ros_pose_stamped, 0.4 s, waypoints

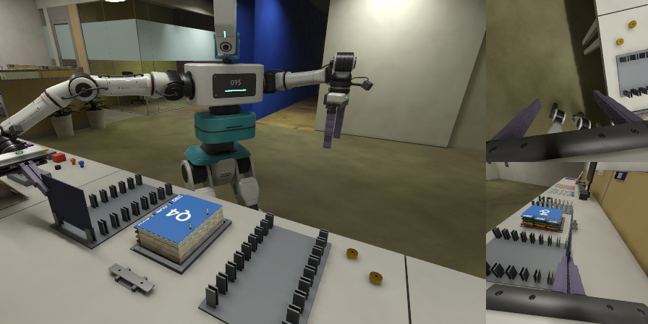R 237 -697 130, 71 45 -53, 54 -84 1, 2. L 520 200 247, 0 0 -100, 49 -87 0, 128. Base. Camera 1130 -510 512, -81 45 -38, 48 87 1
right_pose: {position: {x: 0.2374, y: -0.6968, z: 0.1298}, orientation: {x: -0.840, y: -0.247, z: -0.465, w: 0.133}}
right_gripper: {position: 0.0019}
left_pose: {position: {x: 0.5199, y: 0.2000, z: 0.2473}, orientation: {x: -0.968, y: -0.252, z: 0.000, w: 0.001}}
left_gripper: {position: 0.1280}
base: {forward: 0.0000, left: 0.0000, turn_left: 0.000}

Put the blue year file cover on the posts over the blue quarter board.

right_pose: {position: {x: 0.2380, y: -0.6968, z: 0.1942}, orientation: {x: -0.839, y: -0.248, z: -0.466, w: 0.133}}
right_gripper: {position: 0.0000}
left_pose: {position: {x: 0.5204, y: 0.2002, z: 0.3017}, orientation: {x: -0.968, y: -0.252, z: 0.000, w: 0.000}}
base: {forward: -0.0001, left: 0.0001, turn_left: 0.000}
